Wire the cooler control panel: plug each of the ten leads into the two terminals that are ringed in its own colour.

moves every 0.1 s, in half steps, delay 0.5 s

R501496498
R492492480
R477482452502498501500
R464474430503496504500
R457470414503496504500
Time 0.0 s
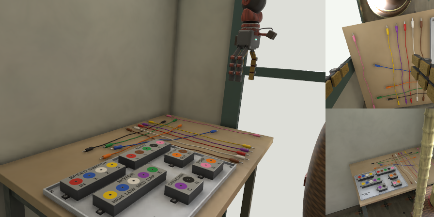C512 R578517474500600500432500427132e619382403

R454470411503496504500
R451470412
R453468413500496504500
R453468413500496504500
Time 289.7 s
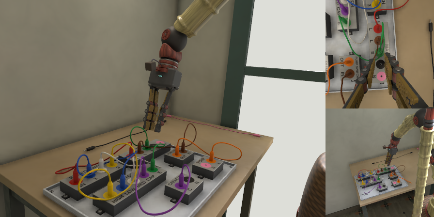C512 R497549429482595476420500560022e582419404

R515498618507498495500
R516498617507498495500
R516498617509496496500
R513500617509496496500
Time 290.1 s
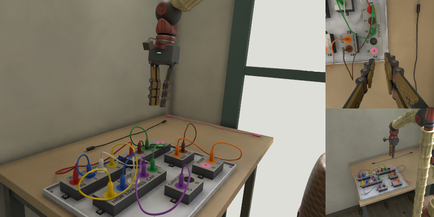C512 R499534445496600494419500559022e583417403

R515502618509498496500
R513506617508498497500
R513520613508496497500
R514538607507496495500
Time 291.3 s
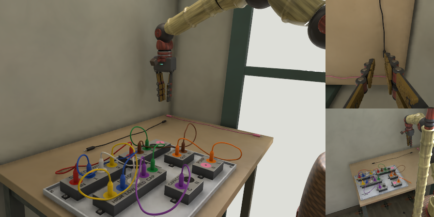C512 R506547518507599509416501554022e572447439

hold
hold
hold
hold
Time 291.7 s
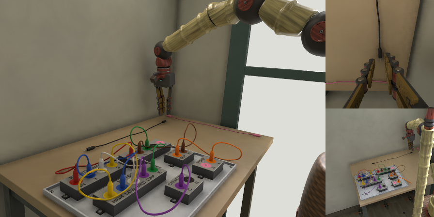C512 R507562525509599512415501553022e570457444

R501498498
hold
hold
hold
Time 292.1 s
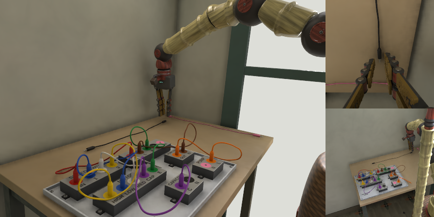C512 R507564525508599513415500553022e570457444

R498508490494500503500
R495520484486502509500
R493526483483502511500
R494524486486500511500
R499524488490500506500
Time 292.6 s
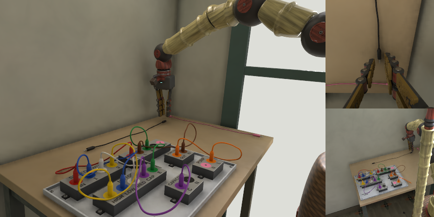C512 R507564525508599513415500553022e569458444

R502522492
R502510496499500502500
R502504496499500502478
hold
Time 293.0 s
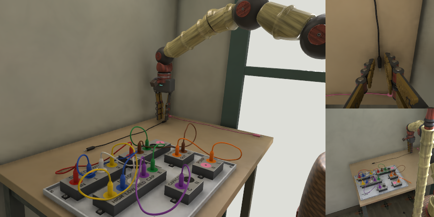C512 R505569522502600503416500554022e570460447

hold
hold
hold
hold
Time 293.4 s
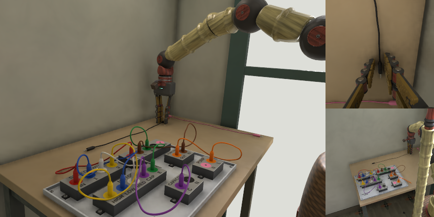C512 R505572521500600500416500554022e570462448

hold
hold
hold
hold
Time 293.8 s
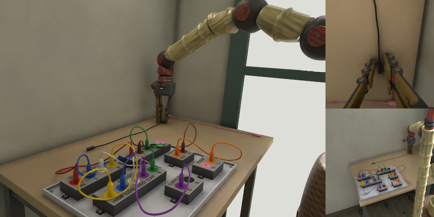C512 R505572522500600500416500554017e570463448

hold
hold
R505462491497488501500
R507418483495476502500
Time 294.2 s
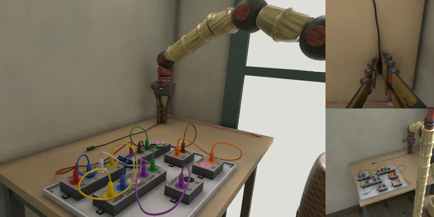C512 R505572521500600500416500554009e570462448

R504382479493464505500
R502378474489456503500
R500394466486446502500
R500416457484438501500
R505440446484434501500
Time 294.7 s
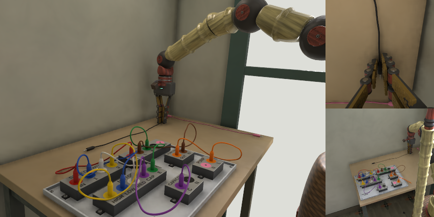C512 R505571521500600499414500551009e570461448

R511452440484432501500
R513466437484434496500
R515474436485434494500
R514484435486434493500
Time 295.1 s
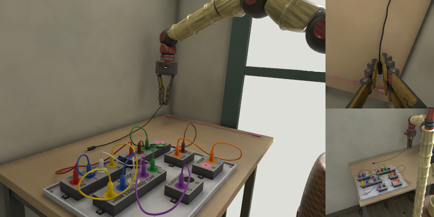C512 R505546515498600492402500520009e574451444

R514488433487434491500
R512494434486434488500
R508494437488434489500
R502498440490432488500
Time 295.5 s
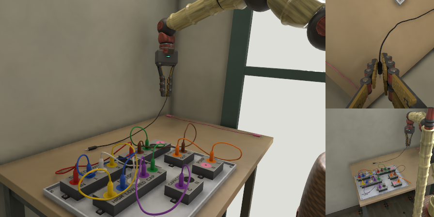C512 R507536503506598482404500471009e574447440

R495496444493434487500
R488496449495434484500
R480496456497434485500
R469496464498434486500
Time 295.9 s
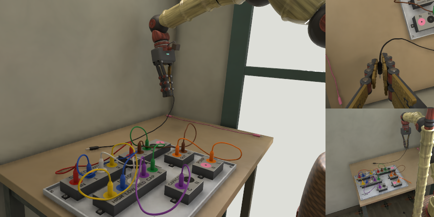C512 R509534489522595479430500429009e570445434

R463496467498436486500
R464498465501436485500
R468498461505434487500
R482494452506434488500
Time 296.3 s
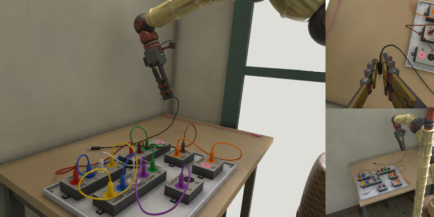C512 R508534477540591489474500404009e563444425

R492494446508436488500
R495498445508436488500
R495504445507438490500
R495506448509440491500
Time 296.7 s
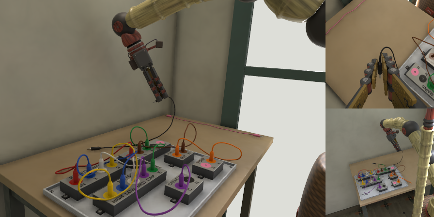C512 R499535469551586511523499403009e555446414

R496508451510440494500
R498514452511442497500
R501518455511444497500
R501524460511446497500
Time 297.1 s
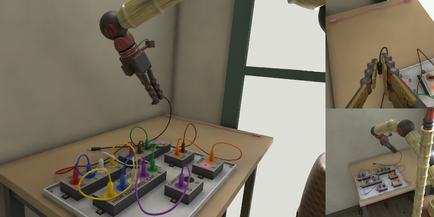C512 R496535458546579541567500426009e556438399

R501532462512448499500
R502542465511450501500
R505550469511452501500
R506552476508460502500
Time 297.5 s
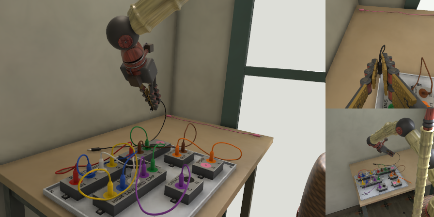C512 R494537446525572564593500463009e563429386

R507546483506470501500
R505526491502482501500
R504506497
hold
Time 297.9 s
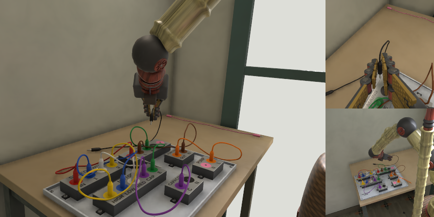C512 R494545438498565576600500503009e569425379

hold
Re470494502
hold
R504496502
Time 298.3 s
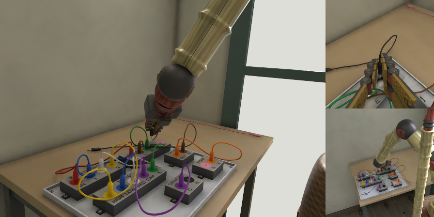C512 R494555434480561576597500526009e569427377

hold
hold
hold
R509508496
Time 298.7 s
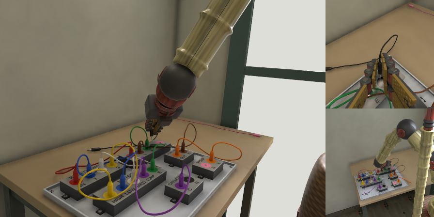C512 R494555434479562576596500526009e569427377

R513518493
R510522494
R506516497
R503506499
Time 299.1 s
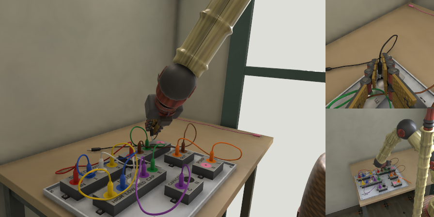C512 R494555434479562576597500526009e569426377

hold
hold
R505498496498500499500
R506498492494500499500
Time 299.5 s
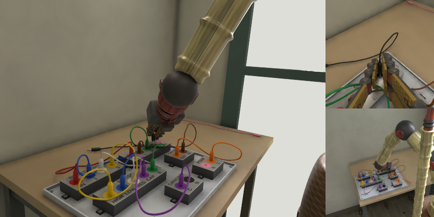C512 R496559433480562576597500526009e568428376

R507496490487500495500
R508496488479500493500
R508498488472500492500
R507498490471500492500
R505500491469500491500
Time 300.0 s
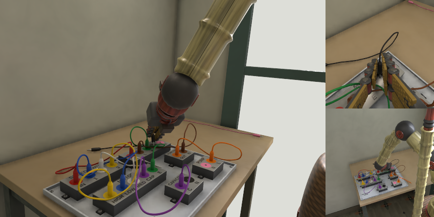C512 R496560433480562576597500526009e567429376

R506502492468500492500
R506502492470500493500
R506502492471498494500
R505502494482498495500
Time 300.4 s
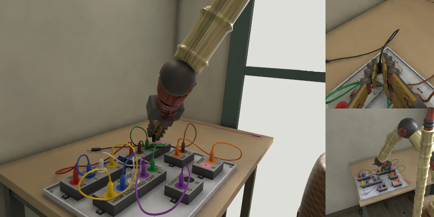C512 R496559431482572567597500526010e571424379

R505500496492500498500
hold
R505500498
hold
